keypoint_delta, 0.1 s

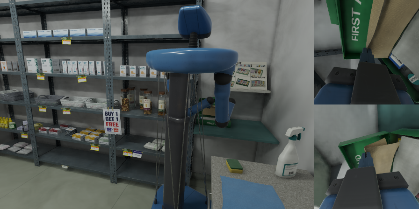R 719 420 1737, 22 41 88, -11 91 -40, 2. L 528 420 1792, 15 40 90, -11 91 -39, 2. Base. Camera 594, 0 23 97, 100 -2 0

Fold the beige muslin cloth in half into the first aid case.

R500500500501496502500504498 L500500500500496502499504498 B500500500
